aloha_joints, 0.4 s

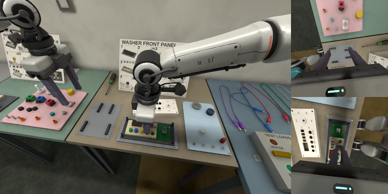R joints 110 11 -108 103 -73 73 3, 376 7 62, 0 0 -100, -100 10 0, 11. L joints 125 54 -118 98 -70 88 -57, 462 305 148, 0 0 -100, 99 -10 0, 77. Torso joints 280. Base. Camera 151 3 452, 71 3 -70, 4 -100 0
[2.175, 0.937, -2.059, 1.712, -1.226, 1.542, -0.987, 0.60, 1.923, 0.187, -1.883, 1.806, -1.278, 1.266, 0.045, 0.09, 0.280, 0.000, 0.000, 0.000]

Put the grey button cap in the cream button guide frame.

[2.175, 0.937, -2.059, 1.712, -1.226, 1.542, -0.987, 0.60, 1.922, 0.176, -1.907, 1.802, -1.281, 1.240, 0.044, 0.07, 0.280, 0.000, 0.000, 0.000]
